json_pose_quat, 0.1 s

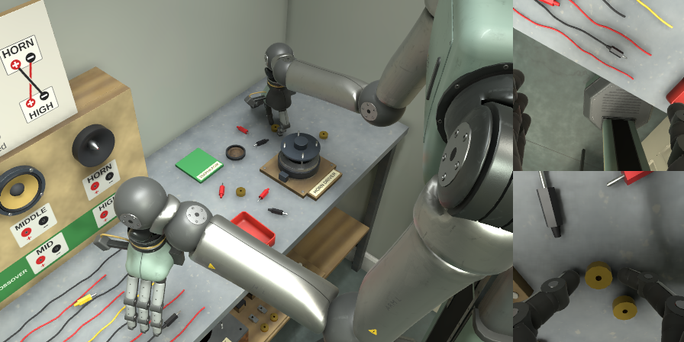R 443 -493 20, 0 0 -100, 67 -74 0, 35, tips 0 -27 145, 23 101 131, 0 26 147, -23 102 129. L 501 194 201, 0 0 -100, 0 -100 0, 126, tips 0 76 145, 23 -74 147, 0 -74 147, -23 -74 147. Base. Camera 226 616 1001, 17 -67 -72, -97 -25 1
{"right": {"position": [0.443, -0.493, 0.020], "rotation": [0.002, 0.934, 0.358, -0.001], "gripper": 0.035, "thumb": [0.000, -0.027, 0.145], "index": [0.023, 0.101, 0.131], "middle": [0.000, 0.026, 0.147], "ring": [-0.023, 0.102, 0.129]}, "left": {"position": [0.501, 0.194, 0.201], "rotation": [0.001, -1.000, 0.000, 0.001], "gripper": 0.126, "thumb": [0.000, 0.076, 0.145], "index": [0.023, -0.074, 0.147], "middle": [0.000, -0.074, 0.147], "ring": [-0.023, -0.074, 0.147]}, "base": [0.000, 0.000, 0.000]}

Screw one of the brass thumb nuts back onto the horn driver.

{"right": {"position": [0.443, -0.494, 0.018], "rotation": [0.003, 0.934, 0.358, 0.000], "gripper": 0.034, "thumb": [0.000, -0.026, 0.145], "index": [0.023, 0.102, 0.130], "middle": [0.000, 0.024, 0.147]}, "left": {"rotation": [0.000, -1.000, 0.000, 0.000]}}
